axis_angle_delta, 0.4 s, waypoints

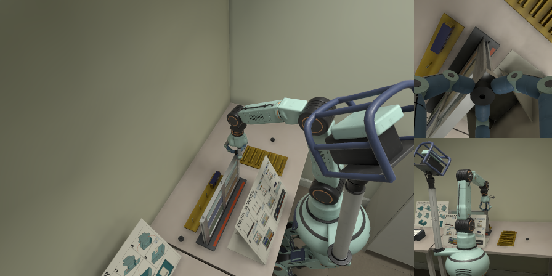R 375 -129 249, 0 0 -100, -100 9 0, 22, tips 0 -19 132, 16 10 132, -17 9 132. Base. Camera 213 721 1266, 24 -65 -72, -96 -27 -8

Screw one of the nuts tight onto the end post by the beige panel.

position: 0.1 0.0 0.0; rotation: 0.00 0.00 1.00 35.7; gripper: 3.1; thumb: 0.0 -0.5 0.0; index: 0.4 0.1 0.0; middle: -0.3 0.1 0.0
base: 0.0 0.0 0.0
